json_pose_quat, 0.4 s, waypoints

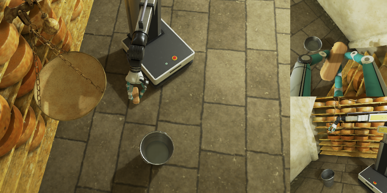R 628 -634 1094, 42 -46 -79, -50 -84 22, 37, tips 0 -34 147, 21 14 145, -19 11 145. Camera 1155 -863 2384, -35 20 -92, 60 80 -5
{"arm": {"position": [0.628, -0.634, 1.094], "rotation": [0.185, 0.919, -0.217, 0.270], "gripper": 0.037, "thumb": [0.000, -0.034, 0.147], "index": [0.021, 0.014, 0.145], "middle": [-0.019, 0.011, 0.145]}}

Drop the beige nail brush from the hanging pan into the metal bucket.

{"arm": {"position": [0.715, -0.627, 1.087], "rotation": [0.161, 0.935, -0.181, 0.258], "gripper": 0.022, "thumb": [0.000, -0.014, 0.140], "index": [0.014, -0.004, 0.139], "middle": [-0.019, 0.002, 0.142]}}
